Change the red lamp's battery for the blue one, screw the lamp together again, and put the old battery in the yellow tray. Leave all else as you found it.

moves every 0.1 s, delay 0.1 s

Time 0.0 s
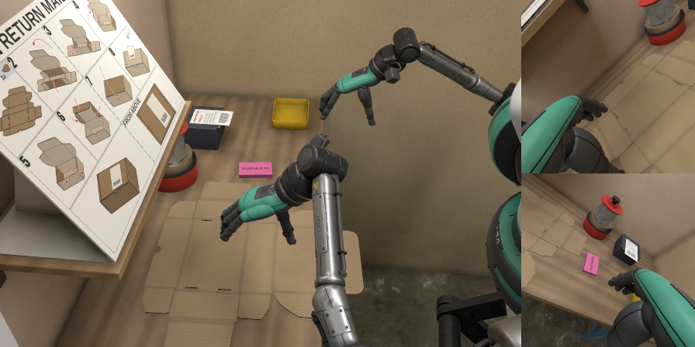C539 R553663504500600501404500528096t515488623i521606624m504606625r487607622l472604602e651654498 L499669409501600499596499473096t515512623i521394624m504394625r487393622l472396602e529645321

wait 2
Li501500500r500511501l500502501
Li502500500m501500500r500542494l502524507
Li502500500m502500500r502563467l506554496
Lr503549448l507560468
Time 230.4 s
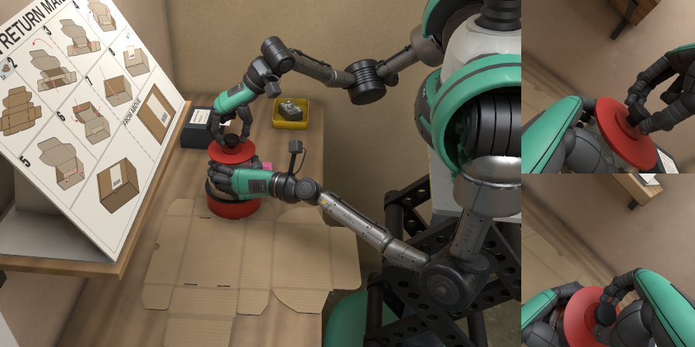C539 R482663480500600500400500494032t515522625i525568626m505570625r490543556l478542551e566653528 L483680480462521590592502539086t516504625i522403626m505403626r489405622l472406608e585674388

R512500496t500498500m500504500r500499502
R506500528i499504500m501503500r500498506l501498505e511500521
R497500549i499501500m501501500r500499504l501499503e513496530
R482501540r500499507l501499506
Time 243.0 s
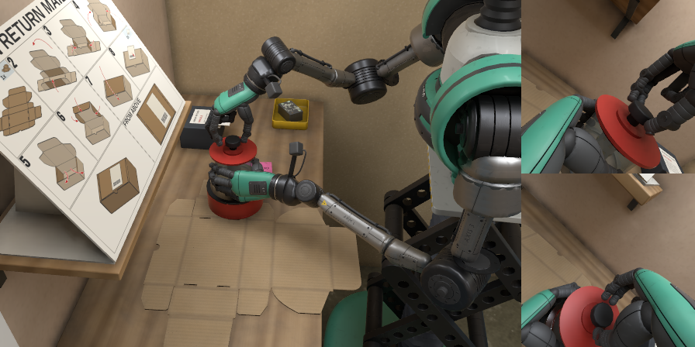C539 R482663481500600500400500494040t514519625i524574625m506574625r490540566l479539560e567653530 L483682480462522590592502539085t513504624i521403626m504405625r488405622l473406607e585674388

hold
R500500499t502501500
hold
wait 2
R500489500t500495500i500505500m500505500 Lt507474501i499512501m500506500r499504500
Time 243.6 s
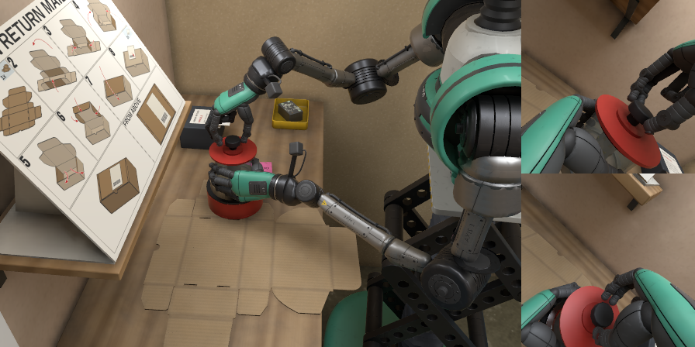C539 R482663481500600500400500494040t515519625i524574625m506574625r490540566l479539560e567653530 L483682480462522590592503539085t514504624i521403626m504405625r488405622l473406607e585674388

R500478501t500490500i500510500m500510500 Lt507468501i499515502m500508500
R503474508 Lt507467500i499515501m500509500l499502501
R507479517 Lr500505500
R514484533i500502500 Lt507467500i500515501l499501500
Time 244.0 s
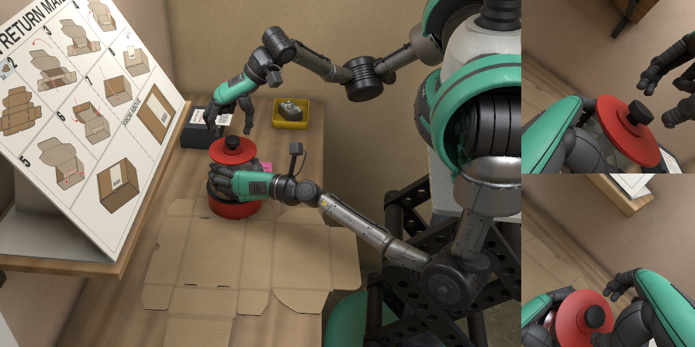C539 R483656482499600500400499494056t515511625i524582626m506583625r490540566l479539560e564651530 L483682480462522590592503539084t514503624i521404626m504405625r487406622l473406607e585674388

R520488547 Ll499502501
R524492556 L500498500
R525494559500500499500e534497538 L500496500
R526495561 L500494500
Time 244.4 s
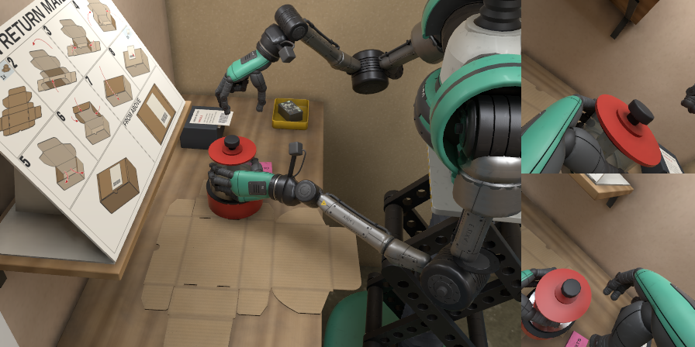C539 R490651499499600500400499494060t515509625i524584626m506584625r490540566l479539560e572651540 L483682480462522590592503539083t515503625i521405626m504406625r487406622l473407608e585674388

R526495561 L500492500
R525495558 L501490501
R524495555 L502488501
R521496546 L502489500
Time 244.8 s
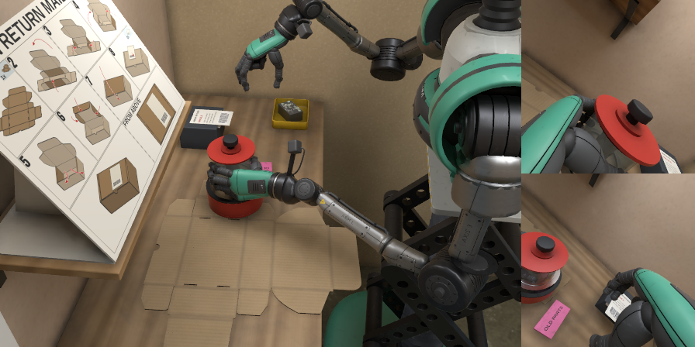C539 R501649524500600500400499493060t515509625i524584626m506584625r490540566l479539560e589649554 L483680480462522590592502539083t515503625i520405626m504406625r487406622l472407608e584674387

R516497534 L501490499e493499493
R508498518
R503499506 L500494499
hold
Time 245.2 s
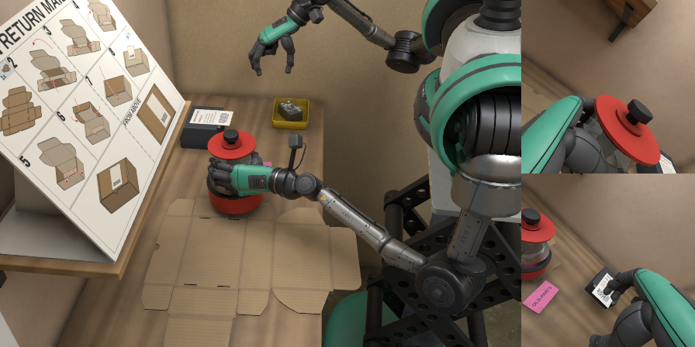C539 R508648538499600499400499493060t515509625i524584626m506584625r490540566l479539560e599647559 L483677480462522590592502539083t515503625i520405626m504406625r487406622l472407608e582674385

Lt505467500r501505501
hold
hold
hold
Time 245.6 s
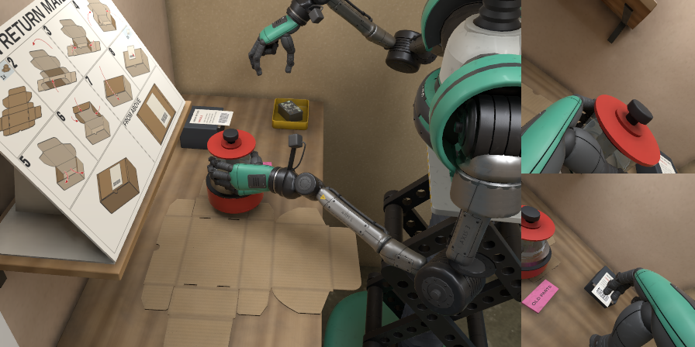C539 R508648538500600500400500493060t515509625i524584626m506584625r490540566l479539560e599646559 L483677480462522590592502539083t515503625i520405626m504406625r487406622l472407608e582674385

R502499499 L502497500r500504500
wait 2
L501498499
hold
L496497502
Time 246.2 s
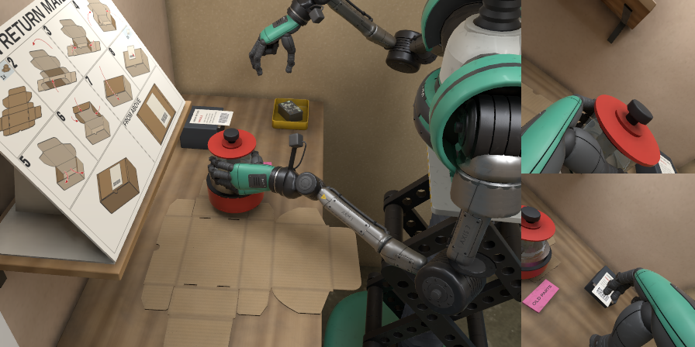C539 R508647538500600500400500493060t515509625i524584626m506584625r490540566l479539560e600646559 L483677480462522590592502539083t514503624i520405626m504406625r487406622l472407608e582674385

L487496507500501500500
L477495512500502501500
L469495516499502501500
L465495518499502501500
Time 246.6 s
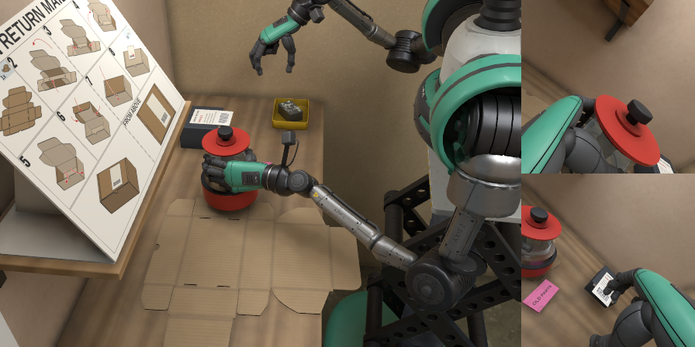C539 R508647538500600500400500493060t515509625i524584626m506584625r490540566l479539560e600646559 L478676483463522590593502537083t514503624i519405626m503406625r487406622l472407608e577673388

L465496520499502501500e463492518
L466497520500502501500e465490520
L466497520500502501500e467488522
L466497521e469486526
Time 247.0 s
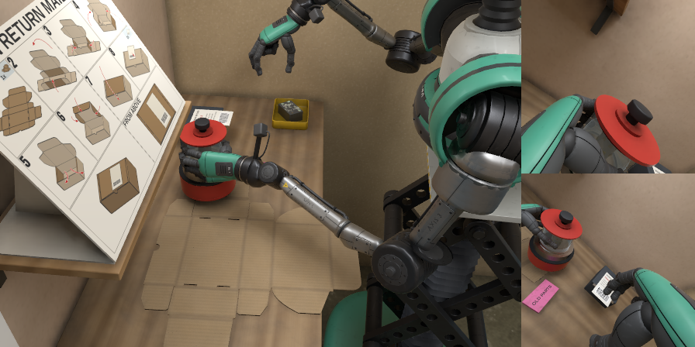C539 R508648538500600500400500493060t515509625i524584626m506584625r490540566l479539560e600646559 L464676491466522591594504534083t514503624i519405626m503406625r487406622l472407608e563671396

L466498522499501500500
L468499523499502501500
L471500522499502501500e474479531
L476502519t504467500i502515502m500509500l501501500e480480530
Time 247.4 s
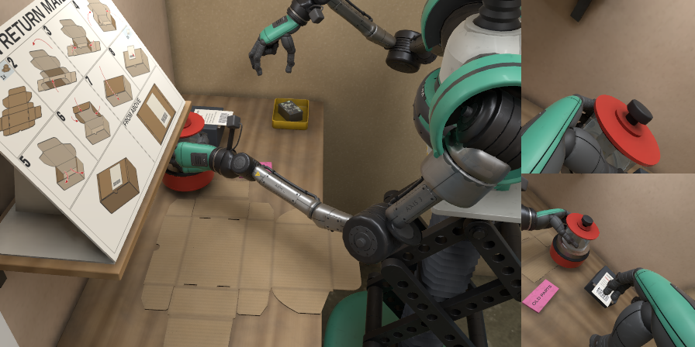C539 R508648538500600500400500493060t515509625i524584626m506584625r490540566l479539560e600646559 L450676501468522592595505532083t514503625i519405626m503406625r487406622l472407608e551664408

L482502514e489483530
L490504509l500499500e498488528
L497505504500500500500e503493520
L501506501e504497514
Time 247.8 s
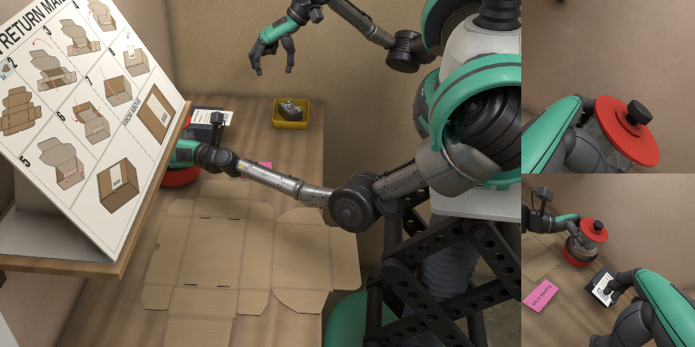C539 R508648538500600500400500493060t515509625i524584626m506584625r490540566l479539560e600646559 L442679508469522592595506530083t513503624i520404626m503406626r486406622l474408608e546657421

L501506499e504499510
L501504499t507467500r501505500l498500500e503499509
L501503500e503498509
L501503500e502498507
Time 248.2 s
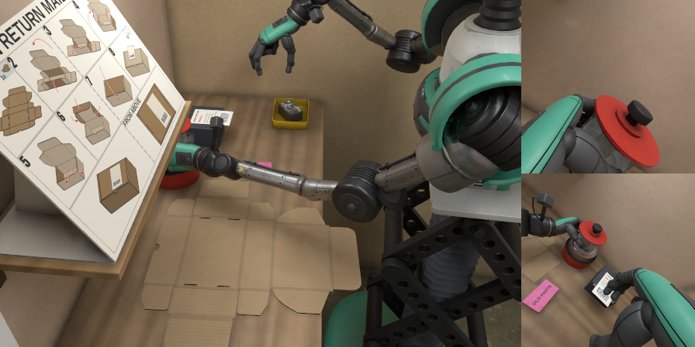C539 R508648538500600500400500493060t515509625i524584626m506584625r490540566l479539560e600646559 L442682508469522593595506530083t513503624i520404626m503406626r487406622l473407608e548656425

Le500499504
L501500500e499499501
Le499500499
Ll497498499
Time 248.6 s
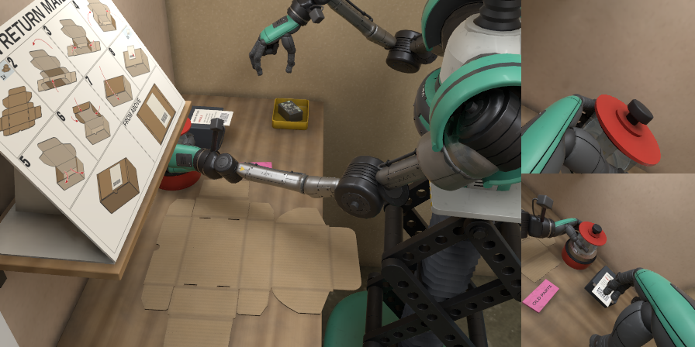C539 R508647538500600500400500493060t515509625i524584626m506584625r490540566l479539560e600646559 L442682508469522593595506530084t515503625i520404626m503406626r487406622l473408608e549655427

hold
L501501500t502483501i500508501m500504500r500502500l499499500e499500499
Lt499500500i499500500m499500500r499500500l501500500e499501498
L501501499t500501500i500499500m500499500r500499500l500499500
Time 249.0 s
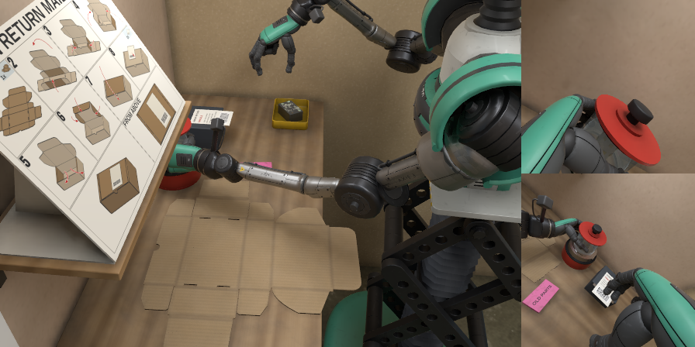C539 R508648538500600500400500493060t515509625i524584626m506584625r490540566l479539560e600646559 L442683508469522592595506530084t515504624i520404626m503406626r487406622l473407608e549655427

Lt500501500i500499500m500498500r500498500l500499500
Lt500501500i501499500m500498500r500498500l500498499
L501501498t500502500i500498500m500497500r500497500l500497499
L502499490t500507498i501492498m500490499r500489500l499491496
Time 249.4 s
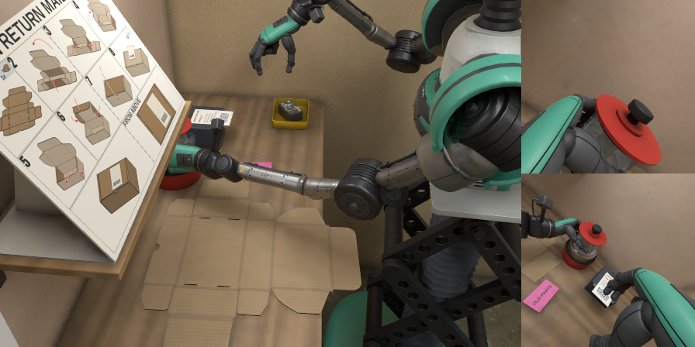C539 R508647538500600500400500493060t515509625i524584626m506584625r490540566l479539560e600646559 L442683508469522593595506530089t515506624i520401625m503403626r487404622l473406607e549656427

L505497480t500512495i501484494m501485496r501484496l499486492
L510496467t500512494i501486493m501485494r501485494
L516496457500500500500i500493496m501491496
L522494454t500504498m500496498r500496498l500496497
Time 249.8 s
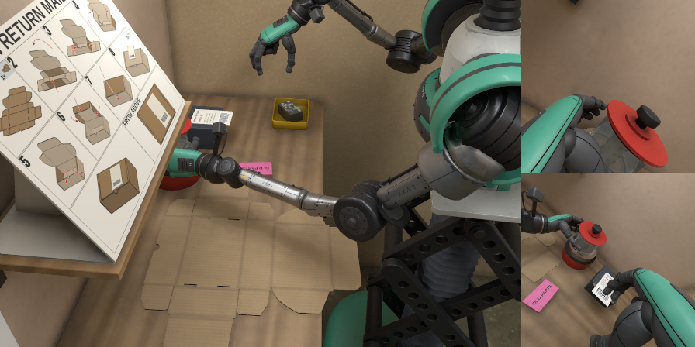C539 R508647538500600500400500493060t515509625i524584626m506584625r490540566l479539560e600646559 L444682500469522592595506531096t515517620i521387620m504388622r487388619l473394601e548661412

L528489457499499498500l499496497
L535485462497499496500r500499500l499496497
L540483466497499496500
L540483471497499496500l499496497e513492450
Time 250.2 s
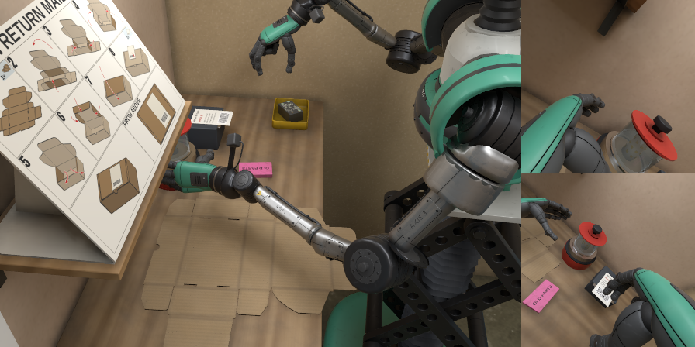C539 R508647538500600500400500493060t515509625i524584626m506584625r490540566l479539560e600646559 L455679482468526591594503533096t515521618i521385619m504384620r488384616l473392600e550664384

L534484476497499497500e511491460
L522488484498500498500l499496497e507492474
L510494493l499496497e504497488
Le500499497
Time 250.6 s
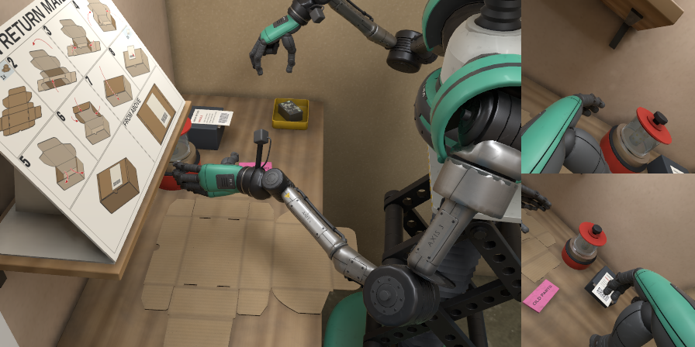C539 R509647538500600500400500493060t515509625i524584626m506584625r490540566l479539560e600646559 L469674472468531589594500534096t515521618i521385619m504384620r488384616l472390599e555661367

hold
hold
hold
hold
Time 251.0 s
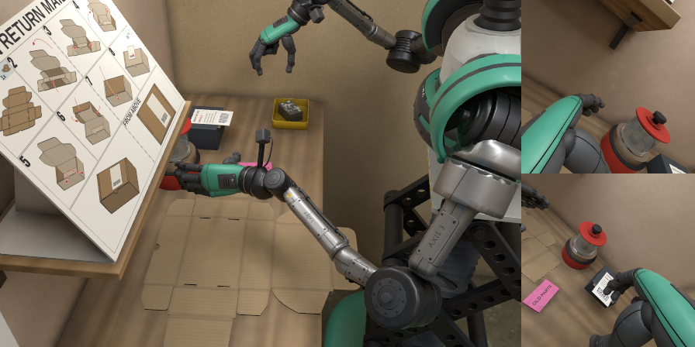C539 R508647538500600500400500493060t515509625i524584626m506584625r490540566l479539560e600646559 L469673472468531590594500533096t515521618i521385619m504384620r488384616l472388597e555661367

L498499499
hold
hold
hold
hold
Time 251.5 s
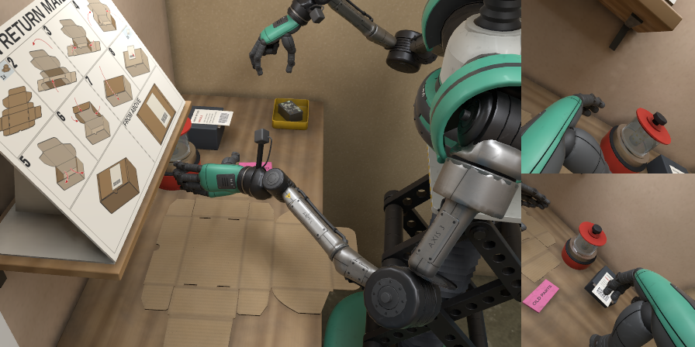C539 R508647538500600500400500493060t515509625i524584626m506584625r490540566l479539560e600646559 L469673471468531590594500533096t515521618i521385619m504384620r488384616l472388596e554661367

hold
hold
hold
hold
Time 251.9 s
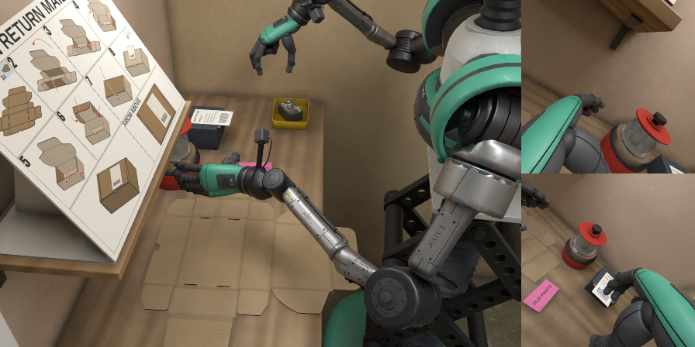C539 R508647538500600500400500493060t515509625i524584626m506584625r490540566l479539560e600646559 L469673471468531590594500533096t515521618i521385619m504384620r488384616l472388596e554661367

hold
hold
hold
hold
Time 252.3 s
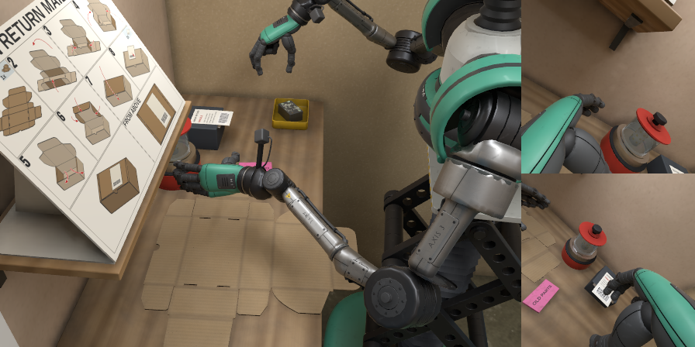C539 R508647538500600500400500493060t515509625i524584626m506584625r490540566l479539560e600646559 L469673471468531590594500533096t515521618i521385619m504384620r488384616l472388596e554661367

done
